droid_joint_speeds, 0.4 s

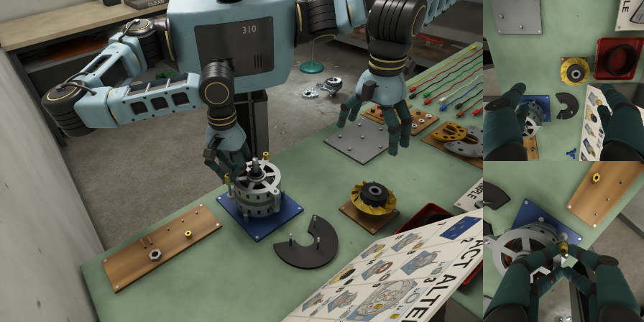R joints 81 32 -81 119 -94 97 21, 368 -57 120, -1 0 -100, -43 -90 0, 8, tips 19 -12 130, 19 12 130, -19 6 128, -19 -6 128. L joints 129 59 -116 114 -69 90 80, 423 241 220, 0 0 -100, 87 49 0, 108, tips 19 62 132, 19 -62 131, -19 -62 131, -19 63 131. Torso joints 700. Base. Camera 917 -51 611, -76 3 -65, 11 99 -9

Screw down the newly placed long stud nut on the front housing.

[0.11, 0.02, 0.11, -0.02, 0.16, 0.11, -0.16, 0.87, 0.000, -0.009, 0.001, 0.000, 0.007, 0.001, 0.000, 0.015, 0.001, 0.000, -0.015, 0.001, 0.00, 0.00, 0.00, 0.00, 0.00, 0.00, 0.00, 0.03, 0.000, 0.000, 0.000, 0.000, 0.000, 0.000, 0.000, 0.000, 0.000, 0.000, 0.000, 0.000, 0.000, 0.000, 0.000, 0.000]
